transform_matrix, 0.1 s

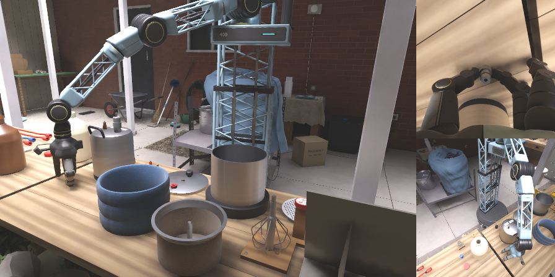R 693 -540 23, 0 1 -100, -62 -78 -1, 22, tips 0 -24 175, 30 95 176, 0 21 177, -30 95 176. Camera 1492 297 507, -91 -29 -29, -31 95 1
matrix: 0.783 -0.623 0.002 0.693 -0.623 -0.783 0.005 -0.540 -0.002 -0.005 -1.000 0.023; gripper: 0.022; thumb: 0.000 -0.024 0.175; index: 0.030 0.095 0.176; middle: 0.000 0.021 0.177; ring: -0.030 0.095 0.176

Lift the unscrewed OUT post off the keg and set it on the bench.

matrix: 0.788 -0.616 -0.004 0.692 -0.616 -0.788 -0.001 -0.541 -0.003 0.003 -1.000 0.020; gripper: 0.008; thumb: 0.000 -0.023 0.175; middle: 0.000 0.020 0.177
